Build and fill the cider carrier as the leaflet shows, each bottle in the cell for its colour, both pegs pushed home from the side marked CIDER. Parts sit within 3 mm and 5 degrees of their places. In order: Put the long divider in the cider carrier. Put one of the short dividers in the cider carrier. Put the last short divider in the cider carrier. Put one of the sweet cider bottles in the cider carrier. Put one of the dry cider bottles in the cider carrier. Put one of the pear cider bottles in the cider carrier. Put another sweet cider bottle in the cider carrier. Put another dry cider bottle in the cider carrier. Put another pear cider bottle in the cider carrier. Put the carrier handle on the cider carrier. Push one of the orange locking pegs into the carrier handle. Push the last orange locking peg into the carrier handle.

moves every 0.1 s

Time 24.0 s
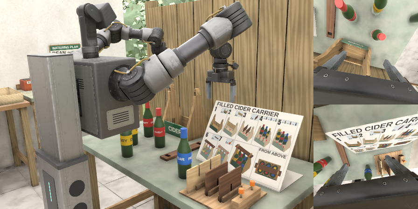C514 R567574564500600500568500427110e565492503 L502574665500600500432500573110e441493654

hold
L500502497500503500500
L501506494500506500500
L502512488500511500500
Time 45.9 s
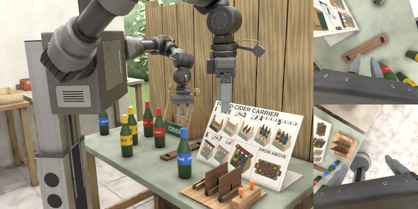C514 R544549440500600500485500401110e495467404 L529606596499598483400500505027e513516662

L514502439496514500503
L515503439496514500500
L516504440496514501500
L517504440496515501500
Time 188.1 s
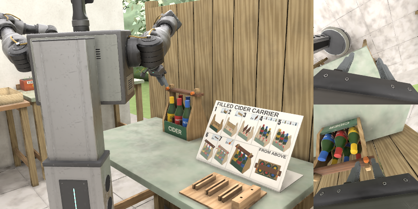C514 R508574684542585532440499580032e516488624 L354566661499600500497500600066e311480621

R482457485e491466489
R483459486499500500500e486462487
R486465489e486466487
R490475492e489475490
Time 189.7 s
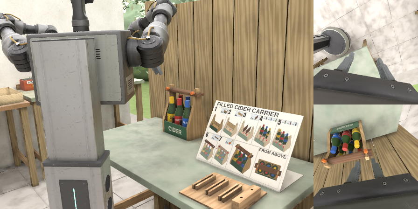C514 R501557679541585532440499580032e510471618 L354566660499600500497500600066e311480621

hold
hold
hold
hold
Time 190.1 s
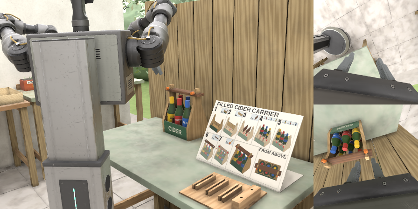C514 R501557679541585532440499580032e510471618 L354566660499600500496500600066e311480621

done
